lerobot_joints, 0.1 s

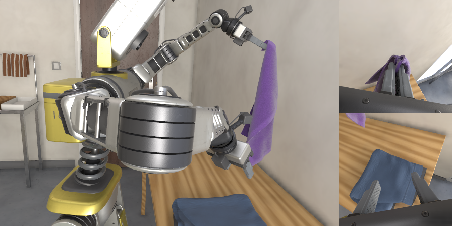R joints 105 54 -110 131 -115 43 -139, 421 -81 1057, 45 50 -74, 75 -67 0, 60. L joints 135 60 -98 94 93 -61 23, 549 278 1391, 85 -24 -47, -28 -96 0, 4. Torso joints 474. Base. Camera 267 -735 1363, -6 97 -24, 100 8 5
{"right_j1.pos": 104.6, "right_j2.pos": 54.0, "right_j3.pos": -110.0, "right_j4.pos": 130.8, "right_j5.pos": -115.4, "right_j6.pos": 42.9, "right_j7.pos": -139.2, "right_grip.pos": 54, "left_j1.pos": 135.1, "left_j2.pos": 60.3, "left_j3.pos": -98.2, "left_j4.pos": 94.0, "left_j5.pos": 93.1, "left_j6.pos": -61.0, "left_j7.pos": 22.7, "left_grip.pos": 3, "t1.pos": 474.4, "forward.pos": 0.0, "left.pos": 0.0, "turn_left.pos": 0.0}

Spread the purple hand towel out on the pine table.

{"right_j1.pos": 104.7, "right_j2.pos": 54.0, "right_j3.pos": -110.0, "right_j4.pos": 130.8, "right_j5.pos": -115.4, "right_j6.pos": 42.9, "right_j7.pos": -139.2, "right_grip.pos": 54, "left_j1.pos": 135.1, "left_j2.pos": 60.3, "left_j3.pos": -98.2, "left_j4.pos": 94.1, "left_j5.pos": 93.1, "left_j6.pos": -61.0, "left_j7.pos": 22.7, "left_grip.pos": 1, "t1.pos": 474.4, "forward.pos": 0.0, "left.pos": 0.0, "turn_left.pos": -1.0}
